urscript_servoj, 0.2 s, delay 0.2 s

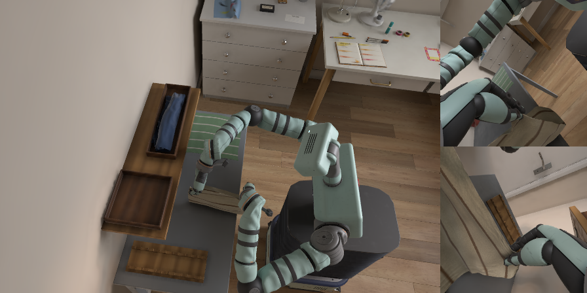R joints 114 38 -63 78 110 -71 -7, 645 66 937, 36 1 -93, 7 100 4, 0, tips 12 38 105, 19 44 106, 2 40 106. L joints 85 53 -24 125 132 -106 28, 439 67 939, 14 -2 -99, 2 100 -2, 0, tips 11 -37 105, 19 -39 104, 2 -40 106. Torso joints 84. Base. Camera 522 623 2111, 3 -55 -83, -99 -11 4
servoj([1.9867, 0.6643, -1.0937, 1.3527, 1.9255, -1.2352, -0.1223]) # right
rq_move(255) # right
set_thumb([0.012, 0.038, 0.105]) # right
set_index([0.019, 0.044, 0.106]) # right
set_middle([0.002, 0.040, 0.106]) # right
servoj([1.4909, 0.9273, -0.4159, 2.1875, 2.2992, -1.8578, 0.4892]) # left
rq_move(255) # left
set_thumb([0.011, -0.037, 0.105]) # left
set_index([0.019, -0.039, 0.104]) # left
set_middle([0.002, -0.040, 0.106]) # left
set_torso([0.084])
set_base([0.000, 0.000, 0.0000])

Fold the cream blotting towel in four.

servoj([2.0743, 0.6806, -1.1055, 1.3165, 1.9738, -1.3585, -0.1287]) # right
set_thumb([0.015, 0.058, 0.097]) # right
set_index([0.017, 0.032, 0.101]) # right
set_middle([0.004, 0.033, 0.102]) # right
servoj([1.5850, 0.8659, -0.4126, 2.1135, 2.2998, -1.8550, 0.5200]) # left
set_thumb([0.015, -0.055, 0.097]) # left
set_index([0.016, -0.028, 0.099]) # left
set_middle([0.004, -0.033, 0.102]) # left
set_torso([0.085])
